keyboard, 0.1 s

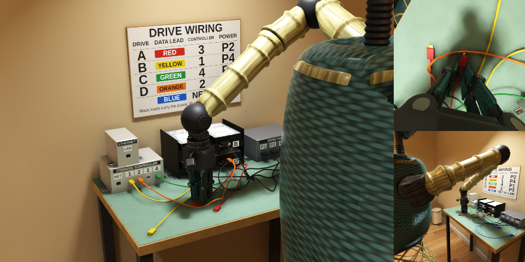R -4 592 1267, 4 100 5, -81 0 58, 20. Base. Camera 619, -1 30 95, 100 3 0

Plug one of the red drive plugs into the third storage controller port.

> a1 f2 s1
